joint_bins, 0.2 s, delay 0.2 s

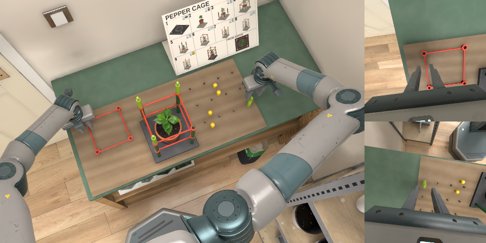R joints 64 86 -100 90 -92 54 16, 405 -671 134, 0 1 -100, 18 98 1, 41. L joints 73 -1 -116 51 92 -60 46, 675 -21 62, 0 0 -100, -16 -99 0, 30. Torso joints 911. Base. Camera 114 -140 1428, 26 -16 -95, -54 -84 0

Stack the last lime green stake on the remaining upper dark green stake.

128 128 128 128 128 128 128 81 128 128 128 128 128 128 128 59 128 128 128 128
